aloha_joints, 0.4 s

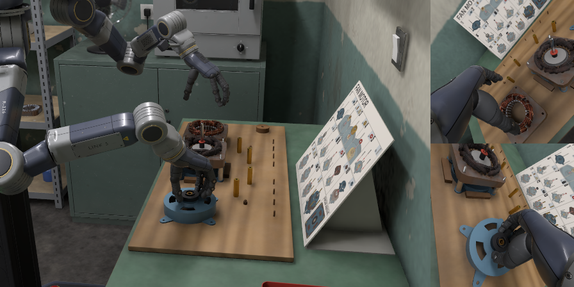R joints 65 42 -75 93 61 -70 -32, 491 -213 60, 0 0 -100, 68 73 0, 41, tips 15 19 124, 21 74 126, 4 74 125, -13 68 122, -28 70 109. L joints 55 51 -72 114 42 -85 22, 477 170 167, 0 0 -100, -95 31 0, 96, tips 15 12 123, 21 -101 126, 4 -106 125, -13 -107 122, -28 -104 102. Torso joints 644. Base. Camera 658 -1272 643, -9 92 -39, 99 11 2
[0.964, 0.891, -1.248, 1.989, 0.734, -1.477, 0.388, 1.00, 0.015, 0.012, 0.123, 0.021, -0.101, 0.126, 0.004, -0.106, 0.125, -0.013, -0.107, 0.122, -0.028, -0.104, 0.102, 1.129, 0.739, -1.306, 1.621, 1.059, -1.230, -0.567, 0.42, 0.015, 0.019, 0.124, 0.021, 0.074, 0.126, 0.004, 0.074, 0.125, -0.013, 0.068, 0.122, -0.028, 0.070, 0.109, 0.644, 0.000, 0.000, 0.000]

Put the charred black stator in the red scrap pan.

[0.963, 0.892, -1.248, 1.989, 0.734, -1.477, 0.388, 1.00, 0.015, 0.013, 0.123, 0.021, -0.105, 0.125, 0.004, -0.106, 0.125, -0.012, -0.107, 0.122, -0.028, -0.105, 0.102, 1.129, 0.739, -1.306, 1.621, 1.059, -1.230, -0.567, 0.60, 0.015, 0.011, 0.124, 0.021, 0.083, 0.126, 0.004, 0.082, 0.125, -0.013, 0.083, 0.122, -0.027, 0.084, 0.110, 0.644, 0.000, 0.000, 0.000]
